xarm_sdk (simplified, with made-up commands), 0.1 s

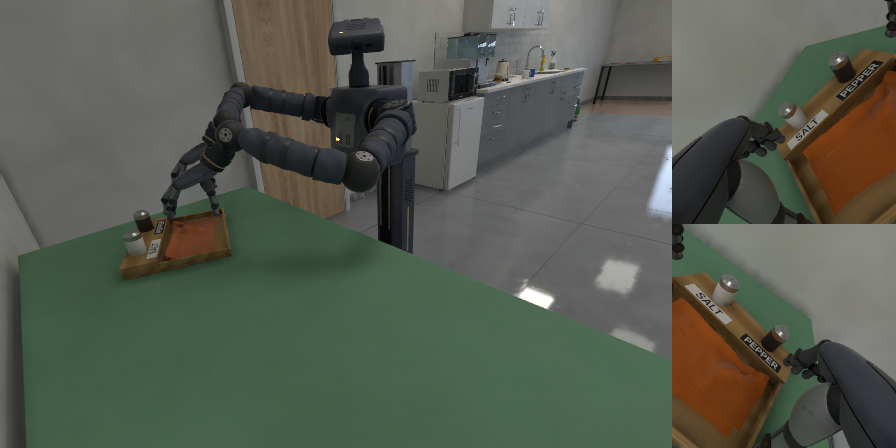R 640 -67 129, 15 -3 -99, 99 -2 15, 92, tips 15 -6 125, 21 102 125, 4 99 126, -12 100 122, -28 98 106. L 687 167 131, 14 -3 -99, -92 36 -14, 91, tips 15 6 124, 21 -100 125, 4 -99 126, -12 -98 123, -28 -99 105. Base. Camera 761 1038 444, -44 -79 -43, -85 51 -7
right.set_servo_cartesian([639.9, -67.0, 128.6, 171.6, 1.4, 88.9])
right.set_gripper_position(816)
right.move_thumb(15.1, -6.4, 124.7)
right.move_index(21.3, 102.3, 125.4)
right.move_middle(4.1, 99.1, 126.2)
right.move_ring(-12.4, 100.2, 121.9)
right.move_little(-27.6, 97.5, 105.8)
left.set_servo_cartesian([686.6, 166.9, 130.5, -171.8, 1.5, -111.1])
left.set_gripper_position(806)
left.move_thumb(14.7, 6.4, 124.0)
left.move_index(21.2, -100.3, 125.4)
left.move_middle(3.9, -99.0, 125.8)
left.move_ring(-12.4, -97.9, 122.8)
left.move_little(-28.4, -99.4, 105.0)
base.move(0.0, 0.0, 0.0)

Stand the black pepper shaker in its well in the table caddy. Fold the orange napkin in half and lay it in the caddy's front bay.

right.set_servo_cartesian([613.6, -73.2, 148.4, 172.0, 1.5, 88.9])
right.set_gripper_position(850)
right.move_thumb(15.2, -11.5, 122.8)
right.move_index(21.3, 106.3, 124.4)
right.move_middle(4.2, 106.8, 124.8)
right.move_ring(-12.4, 107.2, 121.9)
right.move_little(-27.6, 104.5, 101.9)
left.set_servo_cartesian([664.0, 181.6, 151.3, -172.1, 1.2, -111.2])
left.set_gripper_position(850)
left.move_thumb(15.5, 12.1, 122.8)
left.move_index(21.2, -106.3, 124.4)
left.move_middle(4.0, -106.5, 124.7)
left.move_ring(-12.9, -106.5, 121.2)
left.move_little(-27.7, -104.9, 102.4)
